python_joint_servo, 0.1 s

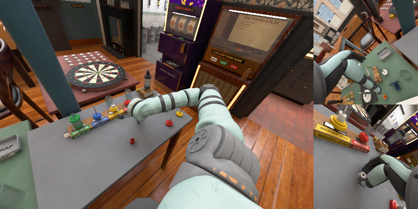R joints 33 80 -42 130 76 -116 148, 409 -371 19, 0 0 -100, 61 -79 0, 24, tips 13 21 104, 18 57 105, 4 58 105. L joints 97 75 -61 113 109 -101 93, 516 205 284, 0 0 -100, -100 0 0, 81, tips 13 10 103, 18 -89 104, 3 -90 105. Torso joints 233. Base. Head -52 37. Camera 118 -70 515, 40 -63 -67, -78 -61 11
right.servo_j([0.568, 1.388, -0.724, 2.273, 1.319, -2.024, 2.589])
right.gripper.move(0.024)
right.move_thumb(0.013, 0.021, 0.104)
right.move_index(0.018, 0.057, 0.105)
right.move_middle(0.004, 0.058, 0.105)
left.servo_j([1.691, 1.306, -1.062, 1.970, 1.897, -1.760, 1.618])
left.gripper.move(0.081)
left.move_thumb(0.013, 0.010, 0.103)
left.move_index(0.018, -0.089, 0.104)
left.move_middle(0.003, -0.090, 0.105)
torso.move(0.233)
base.move(0.000, 0.000, 0.000)
head.move(-0.914, 0.648)

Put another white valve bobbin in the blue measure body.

right.servo_j([0.563, 1.386, -0.726, 2.271, 1.311, -2.019, 2.587])
right.move_thumb(0.013, 0.022, 0.104)
